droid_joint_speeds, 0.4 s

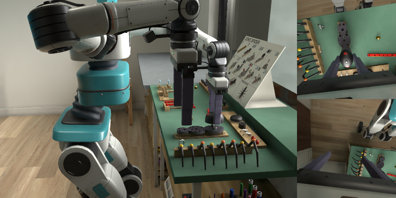R joints 48 106 -35 127 -73 95 -153, 281 -423 225, 0 0 -100, 0 100 0, 128. L joints 90 -12 -102 61 -85 80 -106, 455 -117 73, 0 1 -100, -1 100 1, 53. Torso joints 327. Base. Camera 161 -1146 497, 4 95 -31, 100 -5 -2

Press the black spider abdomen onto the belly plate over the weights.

[0.00, 0.00, 0.00, 0.00, 0.00, 0.00, 0.00, 0.00, -0.05, -0.01, -0.03, -0.02, -0.03, -0.05, 0.00, 0.66, 0.000, 0.000, 0.000, 0.000]
